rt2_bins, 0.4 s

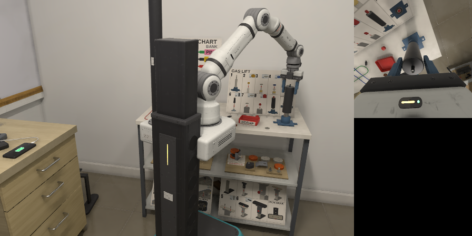R 660 -207 195, 0 1 -100, -2 -100 -1, 57. Base. Camera -992 -608 606, 76 55 -34, 58 -81 0

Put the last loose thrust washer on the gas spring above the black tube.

0 128 128 132 128 128 128 107 128 128 128
